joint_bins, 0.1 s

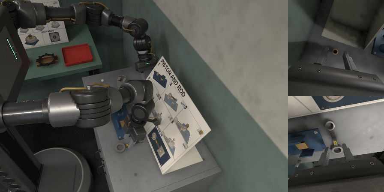R joints 94 2 -126 63 -72 31 -50, 552 -142 45, -28 -9 -96, 33 -95 0, 40. L joints 77 28 -82 59 -63 8 -130, 680 199 59, 18 -45 -87, -93 -36 0, 46. Torso joints 827. Camera 537 -639 898, 9 66 -75, 99 -9 4

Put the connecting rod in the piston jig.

126 127 127 126 129 128 127 93 128 128 128 128 128 128 128 107 128
